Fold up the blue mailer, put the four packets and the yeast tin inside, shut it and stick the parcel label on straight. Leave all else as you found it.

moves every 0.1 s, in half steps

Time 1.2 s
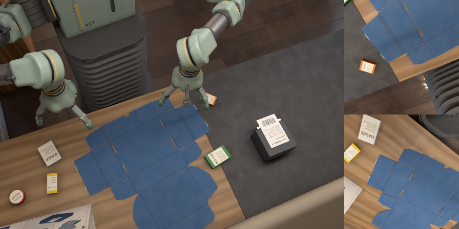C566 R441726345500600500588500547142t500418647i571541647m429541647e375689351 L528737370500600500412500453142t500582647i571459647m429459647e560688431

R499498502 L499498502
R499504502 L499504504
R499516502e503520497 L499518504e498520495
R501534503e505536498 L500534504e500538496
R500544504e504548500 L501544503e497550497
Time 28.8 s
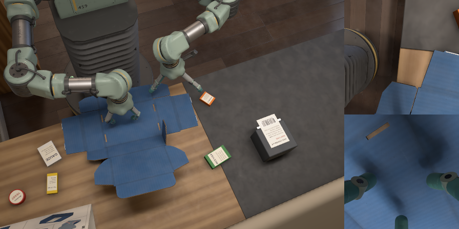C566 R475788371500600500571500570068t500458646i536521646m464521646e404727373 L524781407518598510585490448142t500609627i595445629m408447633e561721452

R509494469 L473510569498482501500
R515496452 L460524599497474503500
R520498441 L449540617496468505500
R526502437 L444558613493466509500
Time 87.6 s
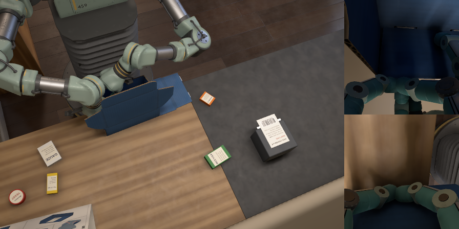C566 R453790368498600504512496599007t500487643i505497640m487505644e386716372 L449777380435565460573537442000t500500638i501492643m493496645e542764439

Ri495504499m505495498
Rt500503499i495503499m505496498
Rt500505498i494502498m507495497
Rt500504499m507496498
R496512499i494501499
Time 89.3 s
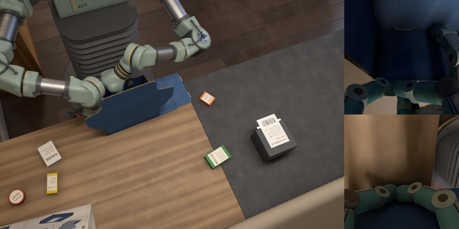C566 R453792368499600504512496599007t500487644i505496641m487505645e386718372 L450778379435565460573536442001t500495633i495488641m493502644e542765439

Ri493503499m512495495 Lt500493497i478528472m535514467
Li479528473
hold
hold
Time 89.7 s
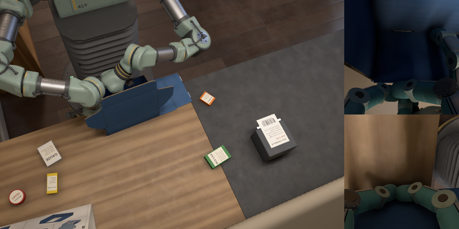C566 R453793368499600504512496599006t500487644i506497641m487505644e386718372 L450778379435565460573536442003t500495633i491488639m493502644e542765440

Rm511496495 Lt500492497i482528475m536515466
L497536510t500491496i481526475m536516466
L497520512t500496500i488523484m528512478
Ri493502498 L497498512t500509508i504513499m511502494
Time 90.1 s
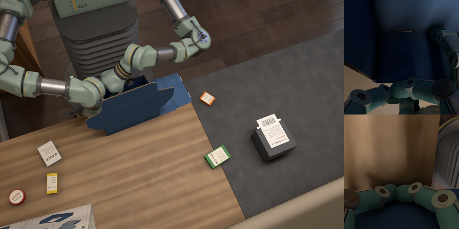C566 R453793368499600504512496599006t500487644i506497641m487506644e386718372 L450778379435565460572536441004t500494634i489488638m492503644e542765440

L498476514t500517511i519504507m497493501
Rm511495496 L502452517t500519512i521502508m494491503e506454485
R494512500499500502500t500506498 L521420522t500520511m495489502e522438494
L543396531501498496500t500511506m499494501
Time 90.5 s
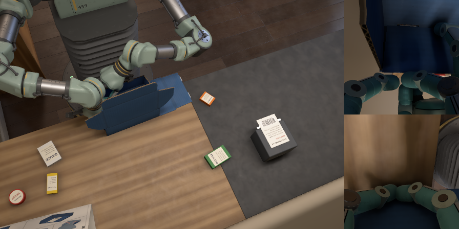C566 R453793368499600505512496599006t500487644i506497641m487506644e386718372 L450773381436567462573537443009t500512645i507491645m487497646e543760438

Ri492501498 L573390537506496487500t500501500i505502501m501496500
Rt500505498i493501498m510495496 L595400541511494474500t500499500
Rt500504498i494502499m508496497 L608430536518490457500
Rt500503498i496502499m507497497 L612460529524488442500
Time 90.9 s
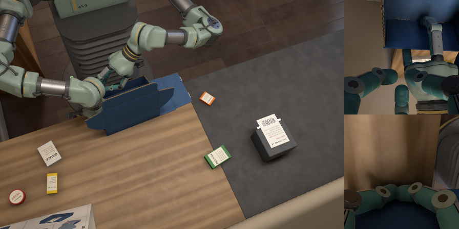C566 R453793368499600504512496599006t500487645i506497641m487506644e386718372 L462759386444574463578532446012t500514646i512493646m487493647e550744440

Rt500502499i497503500m506497499 L613492519529486431500
Rt500501499m505498499 L610512514531484426500
Rt500503499i496502500m506497499 L613526510531480426500
Rt500503498i495502499m507497498 L616532507526478428500
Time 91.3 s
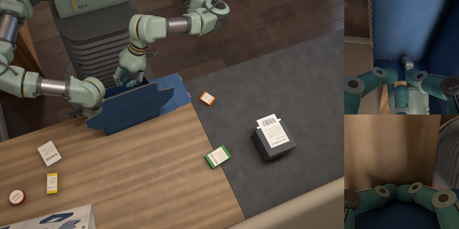C566 R453793368499600504512496599007t500486645i506497641m487506644e386718372 L480760389476593472589509456012t500514647i512493646m488493647e551723440

Rt500504498i494501498m507496498 L623534507516474440500
L625532505505472452500
L623530507493472467500
Rt500504498i493501498m508496498 L610526506485474479500
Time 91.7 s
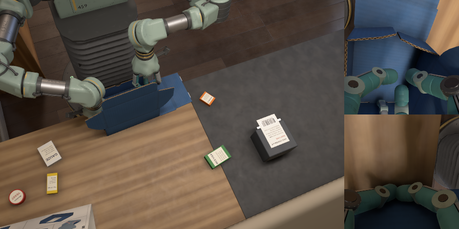C566 R453793368499600504512496599007t500487645i506497641m487506644e386718372 L499765390506597477594486468012t500514647i512493646m488493647e552715443

L579518505
L545510504491490495500
Rm507496498
hold
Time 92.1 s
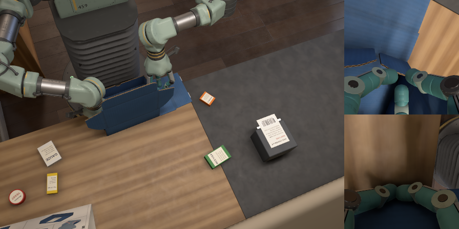C566 R453793368499600504512496599007t500487645i506497641m487506644e386718372 L509767390512595472595481476012t500514647i512493646m488493647e558716449

Ri494501498m506497498
hold
L494498500t500496500i497502500m503502500
R494508500 L471492498506506502500t500495500i496502500m504503500
R494504500i493501497m507496498 L443484495512512503500t500495500i496503500
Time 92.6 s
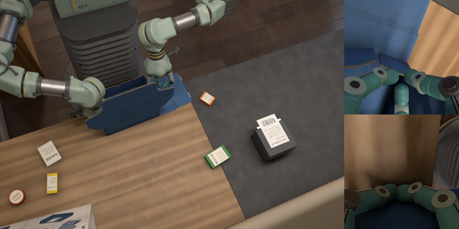C566 R453793368499600504512496599007t500487645i506497641m487506644e386718372 L509767390513595472595480476007t500511647i510494647m489494647e557716448

R496502499t500505498 L411474490516520511500t500495500i496503500m504503500
R497502497 L389468488513524520500t500495500i496503500m505502500
R497504495i493500497 L379464487504526536500t500495500i496502500m505502500
R500504492t500504498 L380464490492526550500t500497498i496502498m504502498
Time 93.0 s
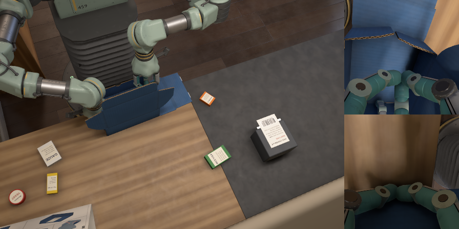C566 R453793368498600505512495599006t500487645i506498641m487507644e386718372 L494764389502597478593490465000t500507648i507496648m493496648e550715441

R501504488t500503498i494500497m506496498 L389464490484524560500t500494497i493504496m506504496
R504504487i495500498m505496499 L397464488476520566500m507504496
R504504485t500502499i495501498m504496499 L402468486473518567500m506504497
R504504487 L403476484471516569500i494504497
